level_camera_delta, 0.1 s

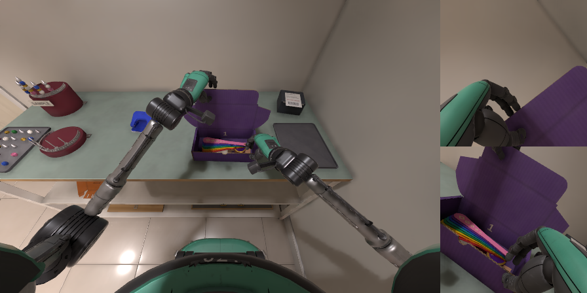R 116 448 325, -22 92 32, -12 -35 93, 19, tips 15 29 125, 24 62 126, 6 64 126, -10 40 66, -21 39 59. L -33 287 464, 30 69 66, -26 73 -64, 28, tips 15 -26 125, 23 -69 125, 6 -68 125, -10 -40 66, -22 -39 60. Base. Head 0 46. Camera 1304, 0 79 61, 100 0 0

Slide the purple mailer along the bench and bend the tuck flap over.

R500516500500500500490t500505500i500493500m500494500r500500500l500500500 L500505501500500500494t500498500i500504500m500505500r500500501l500500500 B500500500 E500500
